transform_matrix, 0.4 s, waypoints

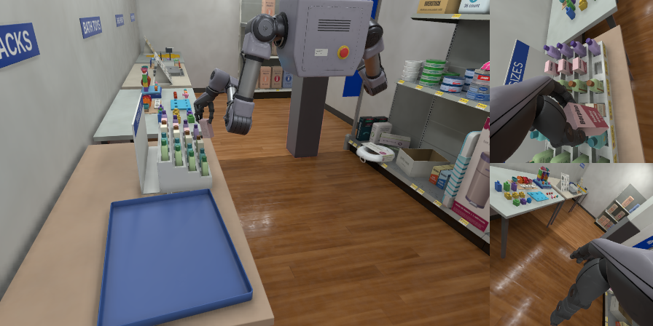R 432 -248 468, 0 0 -100, 100 0 0, 96, tips 15 -12 123, 26 105 124, 5 106 125, -16 106 122, -40 102 103. L 319 397 259, -35 10 -93, -78 -59 23, 48, tips 15 -12 124, 23 -75 125, 5 -75 125, -12 -43 56, -28 -40 50. Base. Camera -1110 605 742, 86 -25 -44, -27 -96 3
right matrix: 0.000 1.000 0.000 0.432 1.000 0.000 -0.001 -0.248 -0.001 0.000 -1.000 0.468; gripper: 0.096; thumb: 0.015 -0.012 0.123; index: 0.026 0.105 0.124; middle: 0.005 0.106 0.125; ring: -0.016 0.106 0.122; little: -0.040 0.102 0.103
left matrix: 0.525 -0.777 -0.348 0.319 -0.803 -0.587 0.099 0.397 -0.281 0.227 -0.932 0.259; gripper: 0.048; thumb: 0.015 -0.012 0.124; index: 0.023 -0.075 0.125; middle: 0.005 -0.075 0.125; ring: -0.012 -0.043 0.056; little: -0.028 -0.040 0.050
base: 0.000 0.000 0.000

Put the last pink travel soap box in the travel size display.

right matrix: 0.000 1.000 0.000 0.433 1.000 0.000 0.000 -0.248 0.000 0.000 -1.000 0.468
left matrix: 0.160 -0.978 -0.132 0.443 -0.933 -0.193 0.302 0.406 -0.321 0.075 -0.944 0.259; gripper: 0.034; thumb: 0.016 -0.025 0.123; index: 0.022 -0.069 0.124; middle: 0.005 -0.069 0.124; ring: -0.012 -0.042 0.056; little: -0.027 -0.040 0.051
